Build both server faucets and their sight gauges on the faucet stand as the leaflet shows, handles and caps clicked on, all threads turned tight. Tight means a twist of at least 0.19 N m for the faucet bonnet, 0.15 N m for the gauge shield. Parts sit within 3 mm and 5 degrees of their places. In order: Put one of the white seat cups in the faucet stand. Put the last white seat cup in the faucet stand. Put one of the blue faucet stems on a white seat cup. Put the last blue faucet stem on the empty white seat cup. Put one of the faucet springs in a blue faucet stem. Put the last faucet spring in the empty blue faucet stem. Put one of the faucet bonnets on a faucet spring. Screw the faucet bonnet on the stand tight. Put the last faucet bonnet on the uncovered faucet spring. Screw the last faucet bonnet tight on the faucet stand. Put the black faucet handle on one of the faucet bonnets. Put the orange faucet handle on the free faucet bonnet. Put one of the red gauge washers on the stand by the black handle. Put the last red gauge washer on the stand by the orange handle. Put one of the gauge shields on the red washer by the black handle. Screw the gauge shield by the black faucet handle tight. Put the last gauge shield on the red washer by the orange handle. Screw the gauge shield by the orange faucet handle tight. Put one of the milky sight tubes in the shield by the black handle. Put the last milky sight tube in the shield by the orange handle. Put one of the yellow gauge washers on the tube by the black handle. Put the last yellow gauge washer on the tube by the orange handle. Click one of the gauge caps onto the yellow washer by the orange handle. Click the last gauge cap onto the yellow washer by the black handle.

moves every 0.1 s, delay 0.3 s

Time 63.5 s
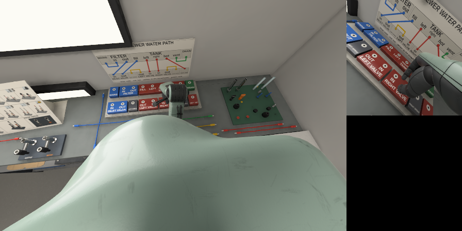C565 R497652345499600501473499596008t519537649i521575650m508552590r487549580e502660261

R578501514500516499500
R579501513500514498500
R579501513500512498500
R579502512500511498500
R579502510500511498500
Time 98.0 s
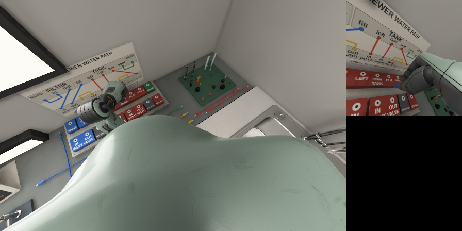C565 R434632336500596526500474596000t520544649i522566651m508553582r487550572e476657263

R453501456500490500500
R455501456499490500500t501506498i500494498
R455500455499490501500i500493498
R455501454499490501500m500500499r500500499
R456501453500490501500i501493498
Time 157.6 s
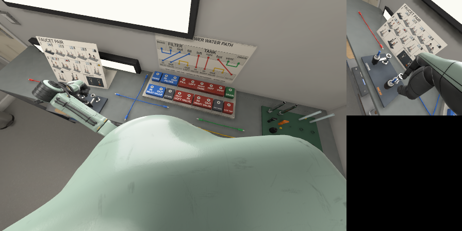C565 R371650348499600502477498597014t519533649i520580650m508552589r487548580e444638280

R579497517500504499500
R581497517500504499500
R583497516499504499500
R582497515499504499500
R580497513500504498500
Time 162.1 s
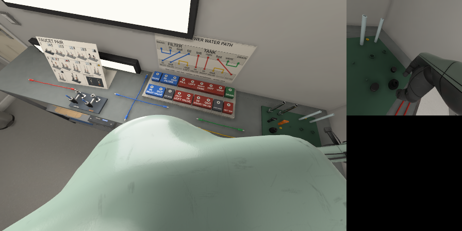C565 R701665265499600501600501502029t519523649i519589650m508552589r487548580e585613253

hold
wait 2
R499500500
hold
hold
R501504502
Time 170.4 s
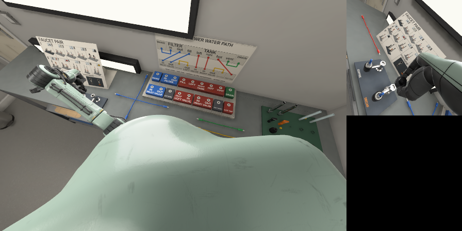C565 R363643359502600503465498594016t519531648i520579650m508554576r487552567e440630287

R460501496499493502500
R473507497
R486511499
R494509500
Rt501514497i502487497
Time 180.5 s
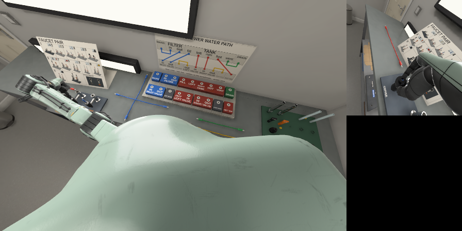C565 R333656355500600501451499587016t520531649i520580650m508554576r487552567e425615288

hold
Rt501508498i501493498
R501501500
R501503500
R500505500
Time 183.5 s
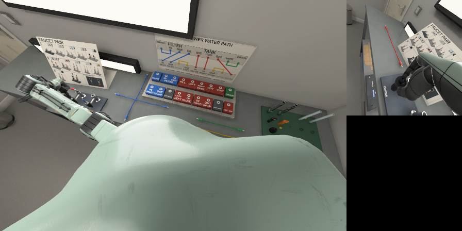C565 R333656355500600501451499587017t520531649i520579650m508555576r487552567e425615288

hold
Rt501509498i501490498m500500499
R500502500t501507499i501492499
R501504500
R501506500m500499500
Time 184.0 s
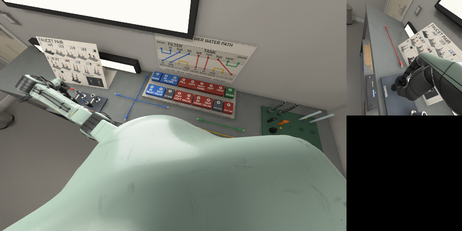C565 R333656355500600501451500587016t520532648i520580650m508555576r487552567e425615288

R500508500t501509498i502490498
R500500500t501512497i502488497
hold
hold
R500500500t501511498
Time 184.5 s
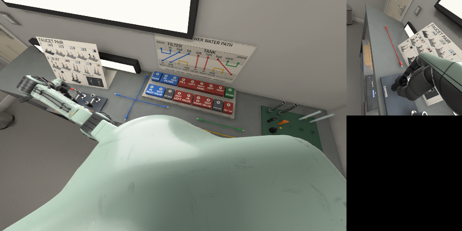C565 R333657355500600501451499587016t520531648i520580650m508554575r487552567e425615288

hold
hold
Rt501507499i501492499
R500502500t501508498i501492498
R500504500t501510498i501490498
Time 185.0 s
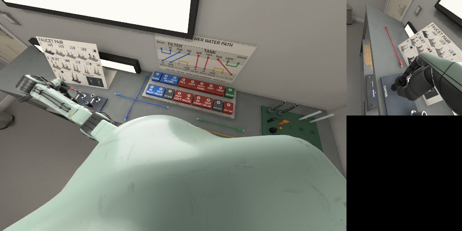C565 R333656355500600501451500587016t520531648i520580650m508554575r487552567e425615288

R500506500t502512497i502488497
R500508499t502514497i502487497
R500500500t502515497i502485496
Rt502515497i502484496
hold
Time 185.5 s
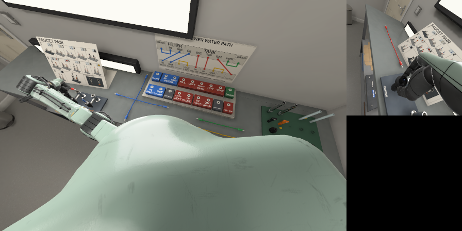C565 R333657355500600501451499587016t520531648i520580650m508554575r487552567e425615288

hold
hold
hold
Rt502513497i502487497
R500500500t502516496i502484496
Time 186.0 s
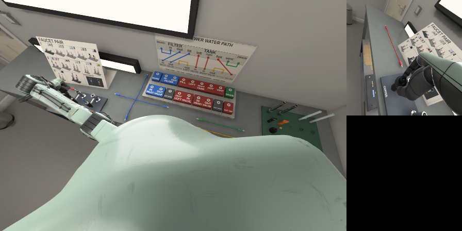C565 R333656355500600501451500587016t520532648i520579650m508554575r487552567e425615288

R500498499
R500497499t501514497i502486496
R500497500t501509498i501491498m500501500
Rt501507498i501493498
hold
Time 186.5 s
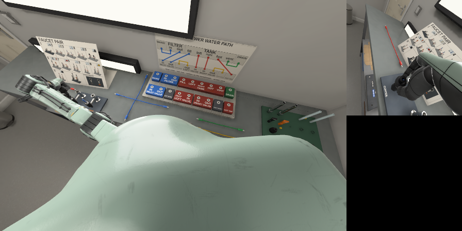C565 R333656355500600500451500587016t520532648i520579650m508554575r487552567e425615288

hold
R500501500
R500503500
R500505500
R500506500
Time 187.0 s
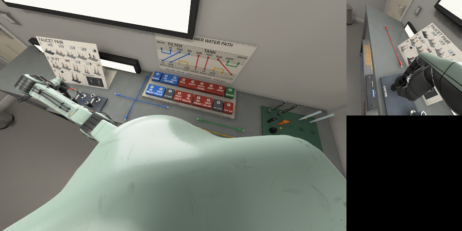C565 R333655355500600500451500587017t520531648i520580650m508555575r487552567e425615288

R501507500t501508499i501491498
R500499500t501510498i501490498
hold
hold
hold
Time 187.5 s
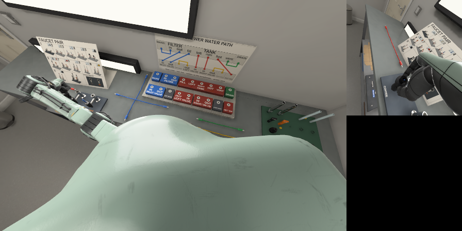C565 R333657355500600501451499587017t520531648i520580650m508555575r487552567e425615288

hold
hold
Rt501507499i501492498
R500502500
R501504500
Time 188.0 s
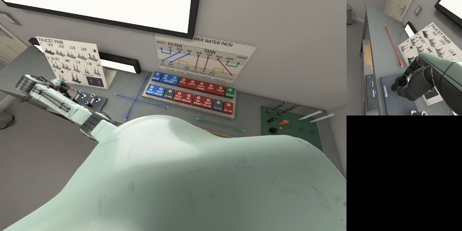C565 R333656355500600501451500587017t520531648i520580650m508555575r487552567e425615288

R501506500t501509498
R500500500t501511498i501490498
Rt502512498
Rt502511498
Ri502489497
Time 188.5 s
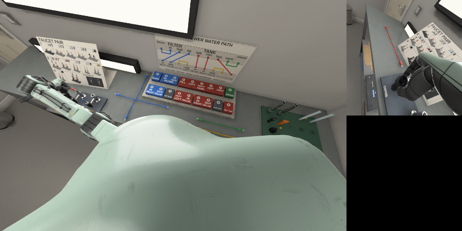C565 R333657355500600501451499587017t519531648i520579650m508555575r487552567e425615288

Rt501510498
hold
Rt501508498i501491498
Rt501507499i501493499
R501500500499500502500t501509498i501491498
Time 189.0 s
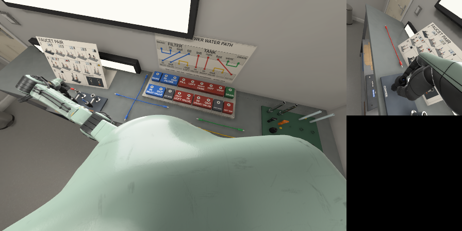C565 R333656355500600501451500587017t520531648i521580650m508555575r487552567e425615288

R503500501497500504500t501511498i502489498
R504500502496500505500
R504500502496500505500t501507498i501492498
R503500502496500505500
R503500501496500505500
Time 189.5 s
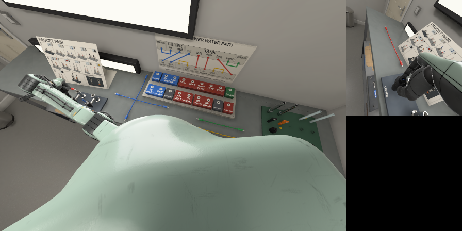C565 R334656355496600498451500587017t520531648i521580650m508555575r487552567e427616289

R502500501497500504500
hold
hold
hold
R500501500
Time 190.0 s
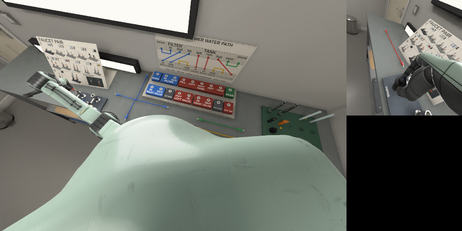C565 R335656356488599492451501587017t520530648i520579650m508555575r487552567e431620290

R501504500
R501506500
R500506500
R500505500
R500505500
hold
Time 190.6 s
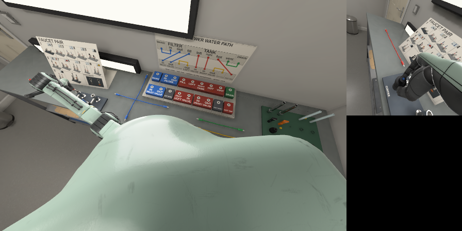C565 R335658356488599492451501587017t520530648i520579650m508555575r487552567e431620290

R500500500t500511498i501491498
Rt500512498i501490498
hold
Rt501511498
hold
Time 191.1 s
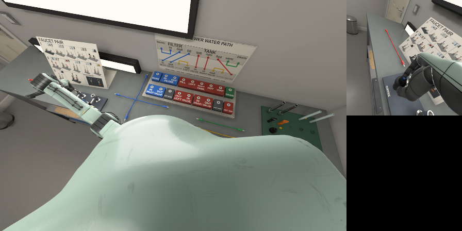C565 R335659356488599492451501587017t520531648i520579650m508555575r487552567e431621290

hold
R500498500t501508499i501491498
R501496500t501507499i501492498
hold
R500499500
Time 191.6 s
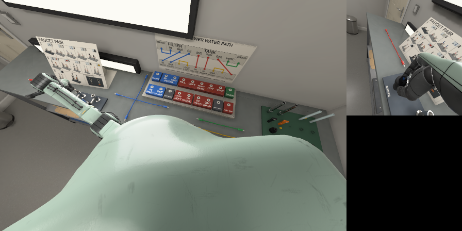C565 R335659356488599492451501587016t520532648i520580650m508555575r487552567e431620290

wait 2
R500501500
R500503500
R500505500
R500504500
hold
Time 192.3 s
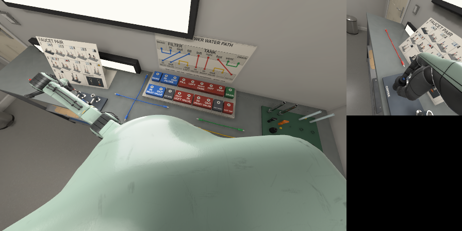C565 R335658356488599492451501587017t520531649i520580650m508555575r487552567e431620290

hold
hold
Rt501504499i501496499
Rt500499500i500499500
Ri500501500
hold
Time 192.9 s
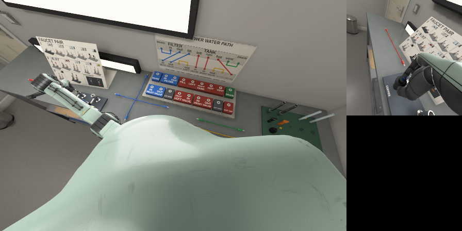C565 R335660356488599492451501587017t520531649i520580650m508555575r487552567e431621290

Rt500499500i500501500
Ri500501500
Rt500496500i499504500
hold
Rt500498500m500499503r500499503
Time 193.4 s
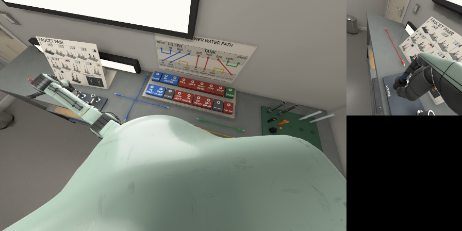C565 R335660356488599492451501587020t519529649i520582650m508555575r487552567e431621290

Rm500498508r500497507
R499501498503500496500m500498509r500497508
R495504496507500490500m500499509r500498507
R494504495508500489500m499500506r500500505
R496502496m499500503
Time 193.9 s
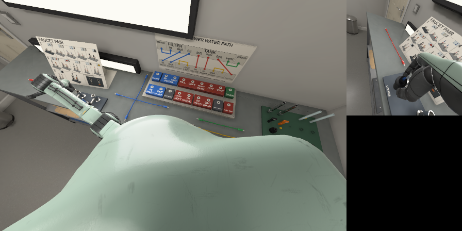C565 R335660356489599492451501587024t519526649i519586650m508553581r487549572e431621290

Rm500501502r500500502
hold
hold
hold
hold
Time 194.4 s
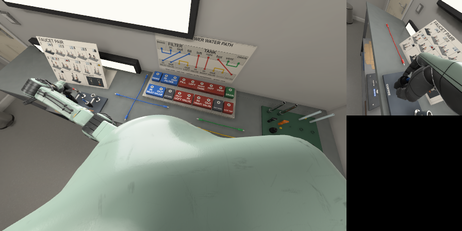C565 R334661354500600500451500587024t519526649i519586650m508552588r487548579e426616288

R500501500
hold
hold
hold
hold
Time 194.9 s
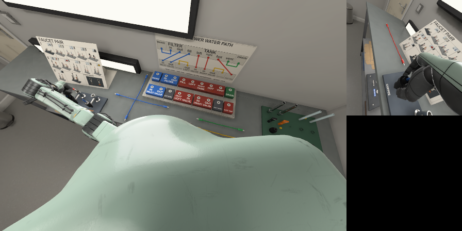C565 R334661354500600500451500587024t519526649i519586650m508553589r487548579e426617288

R500500499t500504500i501495500
Rt500505500i501493500
Rt500505500i501493500
Rt500504500i500499499
Rt500501500i500495499
Rt501504499i501491498m500500499r500500499
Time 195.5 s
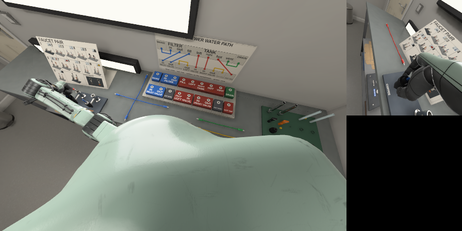C565 R334661354500600500451500587019t519530649i520583651m508553589r487548579e426617287

Rm500500496r500500496
Rt500504499i501491498
Rm500500496r500500496
Rt500505499m500500496r500500497
Rm500500496r500500497
hold
Rm500500497r500501498
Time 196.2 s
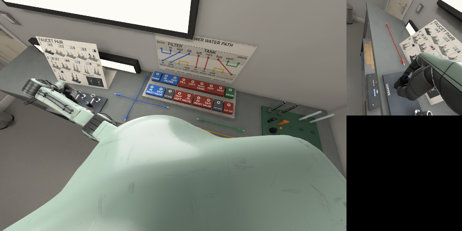C565 R334661354500600500451500587018t519531649i520582650m508553585r487548575e426617287

hold
hold
Rr500501499
hold
hold
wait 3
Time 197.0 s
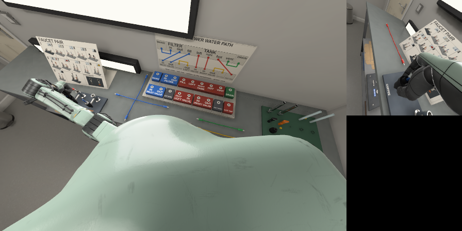C565 R334662354500600500451500587017t519531648i520582650m508553579r487550570e426617287

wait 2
Rt500502499i500498499m500500502r500500501
Rt500496500i500504500m500500503r500500503
Rt497495500i502504500m500500504r500499503
Rt490498500i509501500m500500503r500499503
Rt483504500i516496500m500500503r500500503
Rt481509500i518491500
Rt487510500i512490500m500500502r500500502
Rt497510500i504492500
Rt504509500i497492499m500500501
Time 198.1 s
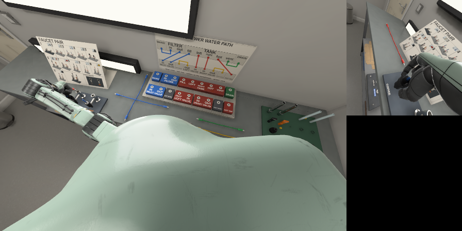C565 R334661354500600500451500587021t509528648i530584650m508553584r487549575e426617287

Rt507509500i495492499m500500501r500500501
Rt507504500i496495499
Rt507503500i496496499
Rt508502499i494497498m500500501r500500501
Rt510501499i493498498
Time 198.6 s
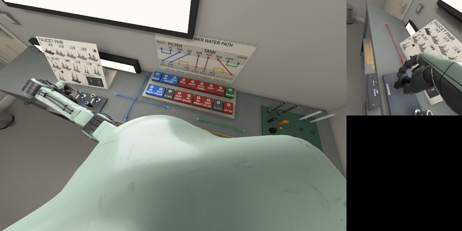C565 R334661354500600500451500587003t499540649i539573650m508553586r487549577e426617287

Rt511501499i491499498
Rt512502499i491498498
Rt512503499i491496498
Rt511505499i492495499
Rt509506499i494494499
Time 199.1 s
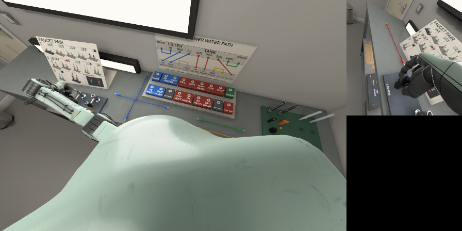C565 R334662354500600500451500587011t506535648i533578650m508553587r487549578e426617287

Rt504498500i496501500
Rt502495500i499503500
Rt500495500i500504500
Rt494497500i506502500
Rt486502500i514498500
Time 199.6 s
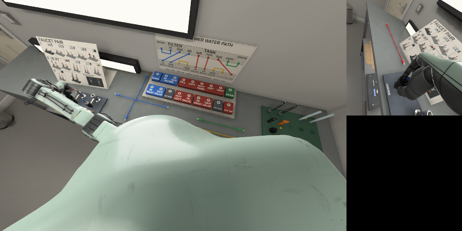C565 R334662354500600500451500587017t518531649i520583651m508553587r487549578e426617287

Rt481508500i518492500
Rt483511499i515490499
Rt493510499i507491499
Rt501509500i499492499
Rt506508500i495492499
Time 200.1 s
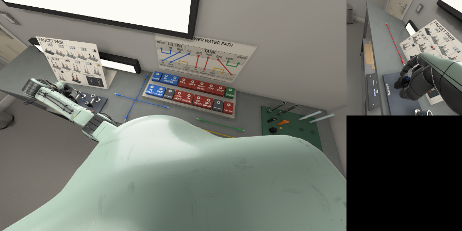C565 R334661354500600500451500587019t505529649i534583651m508553587r487549578e426617287

Rt507505500i495494499
Rt507503500i496496499
Rt507502500i495497499
Rt509501500i494498499
Rt511501499i493499498
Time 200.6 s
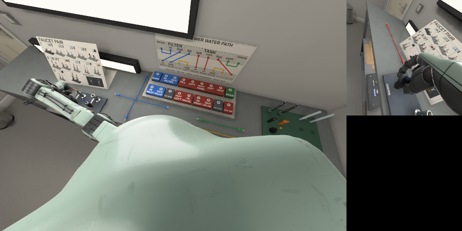C565 R334661354500600500451500587003t499540649i539573650m508553587r487549578e426617287

Rt512501499i491498498
Rt513502499i491497498
Rt512504499i491495499
Rt510506499i493494499
Rt505499500i495500500
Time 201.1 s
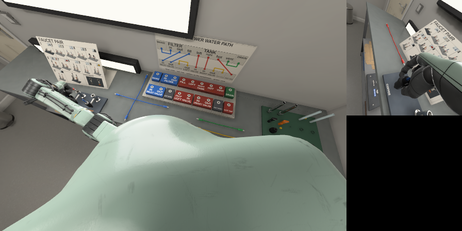C565 R334662354500600500451500587013t507534648i531579650m508553587r487549578e426617287

Rt503497500i498503500
Rt501495500i499504500
Rt497496500i503503500
Rt489500500i511500500
Rt482505500i517494500
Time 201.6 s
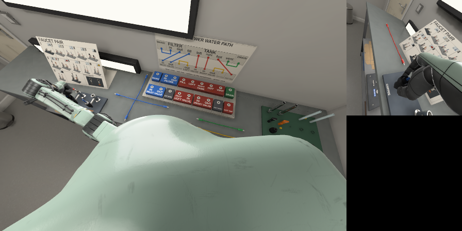C565 R334662354500600500451500587019t518530649i520584651m508553587r487549578e426617287

Rt482510499i518490499
Rt489510499i510490499
Rt498510499i502492499
Rt505509500i496492499
Rt507508500i495493499
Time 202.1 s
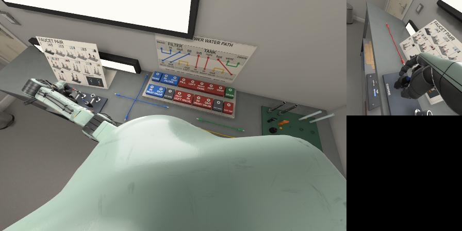C565 R334661354500600500451500587016t501532649i538580651m508553587r487549578e426617287

Rt506504500i496495499
Rt507502500i496497499
Rt508501500i494498499
Rt510500500i492499499
Rt511501499i491498498
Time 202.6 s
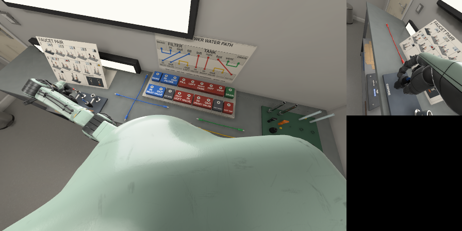C565 R334661354500600500451500587003t500541648i539573650m508553587r487549578e426617287

Rt513502499i491497498
Rt512503499i491496498
Rt511505499i492495499
Rt509506499
Rt504498500i498501500
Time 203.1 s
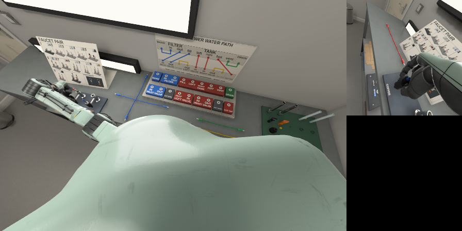C565 R334662354500600500451500587014t509533648i529580650m508553587r487549578e426617287

Rt501495500i499504500
Rt499495500i501504500
Rt492498500i507502500
Rt485503500i515497500
Rt481508500i518491500
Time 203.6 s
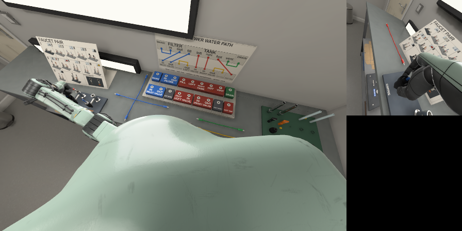C565 R334662354500600500451500587020t519530649i520584651m508553587r487549578e426617287

Rt486511499i514490499
Rt494510499i505491499
Rt502509500i498492499
Rt506508500i495492499
Rt507505500
